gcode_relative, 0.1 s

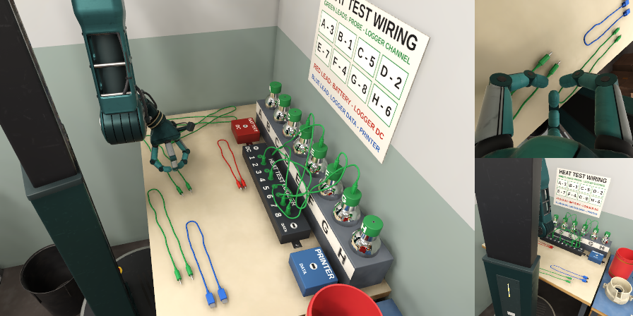R 185 29 59, -3 -59 -81, -93 -27 24, 21, tips 0 -19 136, 16 9 137, -16 9 136. Base. Camera -55 -745 797, 39 65 -65, 86 -51 1

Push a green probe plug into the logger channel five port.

G91 G1 X-2.0 Y-1.8 Z-6.4 A-0.7 B0.9 C2.9 S21.2
